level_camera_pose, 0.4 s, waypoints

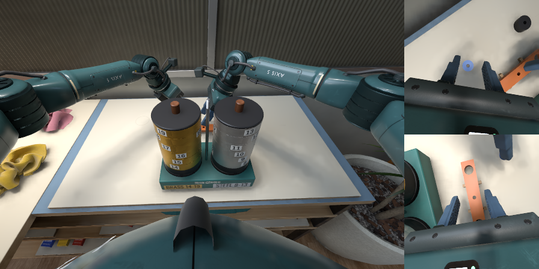R 8 395 454, -44 90 -1, -4 0 100, 50. L -85 407 548, 37 86 34, 69 -1 -72, 44. Base. Head -2 47. Camera 481, 0 73 68, 100 0 0
R502599364456590499496500600050 L479602387537586534569499428044 B500500500 E500500

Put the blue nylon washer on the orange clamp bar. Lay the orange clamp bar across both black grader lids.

R502610364457590499497500600050 L478612387537586535569499428044
